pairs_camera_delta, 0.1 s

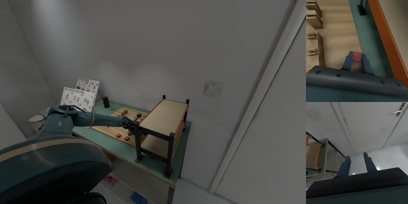R 492 119 43, 37 29 88, 88 19 -43, 40. L -65 230 771, 48 50 72, 66 33 -68, 25. Base. Head 40 26. Camera 574, 0 -90 -44

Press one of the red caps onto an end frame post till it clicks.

L: position x=+0 y=-21 z=-10 grip=-25 | base forward=+0 left=+0 turn_left=+0.0 | head pan=+0.1 tilt=+0.0
